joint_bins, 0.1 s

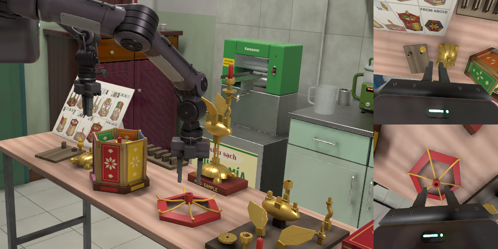R joints 79 20 -121 61 -55 6 67, 549 -172 867, 0 0 -100, 94 -34 0, 44. L joints 89 86 -123 119 -60 -16 -31, 309 370 940, 0 0 -100, 50 -86 0, 14. Torso joints 877. Base. Camera 129 -1418 1392, 30 92 -26, 95 -30 4

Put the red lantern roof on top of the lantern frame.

128 128 128 128 128 128 128 102 128 129 128 128 128 128 127 32 128 128 128 128
